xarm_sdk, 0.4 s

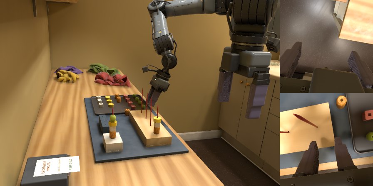R 392 -213 93, 38 0 -92, 0 -100 0, 33. L 390 372 294, 0 0 -100, 0 -100 0, 94. Base. Camera 746 806 471, -27 -92 -30, -96 27 4
right.set_servo_cartesian([392.3, -213.3, 93.3, -179.8, -22.5, -0.2])
right.set_gripper_position(294)
left.set_servo_cartesian([390.3, 371.8, 294.1, 179.9, -0.1, 0.0])
left.set_gripper_position(850)
base.move(0.0, 0.0, 0.0)

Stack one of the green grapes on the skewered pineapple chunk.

right.set_servo_cartesian([397.2, -302.0, 77.6, -179.8, -28.7, -0.4])
left.set_servo_cartesian([390.3, 371.9, 293.4, 180.0, 0.0, 0.0])
base.move(0.1, -0.2, 0.0)
